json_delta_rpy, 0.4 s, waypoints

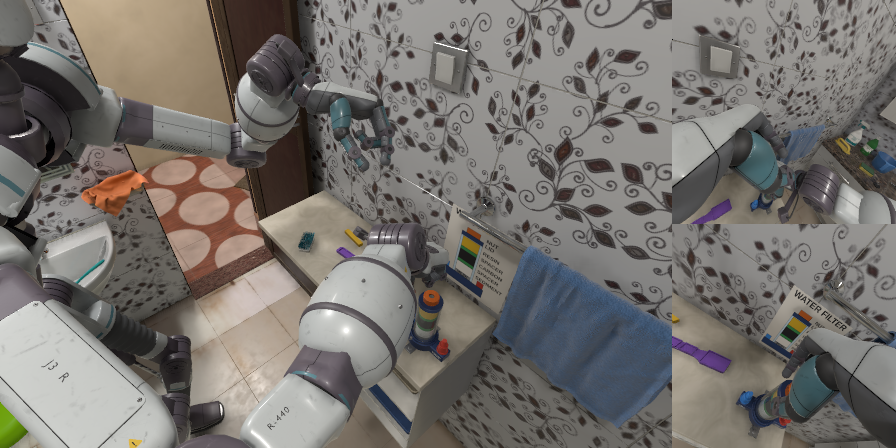R 763 -192 940, 1 -1 -100, 92 38 1, 22, tips 23 29 153, 22 88 155, 9 54 93. L 661 -123 1259, 8 -76 -64, -99 -11 0, 9, tips 22 -37 154, 24 -79 155, 9 -55 92. Base. Camera 454 -675 1616, 18 73 -66, 96 -26 -3

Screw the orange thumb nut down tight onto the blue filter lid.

{"right": {"position": {"x": 16.5, "y": -22.5, "z": 2.1}, "rotation": {"roll": 0.5, "pitch": -0.2, "yaw": 2.0}, "grip": 0.19, "thumb": {"thumb_x": -1.0, "thumb_y": -1.0, "thumb_z": 0.0}, "index": {"index_x": -0.3, "index_y": -0.4, "index_z": 0.0}, "middle": {"middle_x": 0.0, "middle_y": 0.2, "middle_z": -0.7}}, "left": {"position": {"x": -2.0, "y": -2.3, "z": 1.1}, "rotation": {"roll": 0.1, "pitch": -0.1, "yaw": 0.0}, "thumb": {"thumb_x": 0.2, "thumb_y": 0.5, "thumb_z": -0.8}, "index": {"index_x": 0.8, "index_y": 0.0, "index_z": 0.0}, "middle": {"middle_x": 0.0, "middle_y": 0.0, "middle_z": -0.6}}, "base": {"forward": -0.1, "left": -0.2, "turn_left": 0.0}}
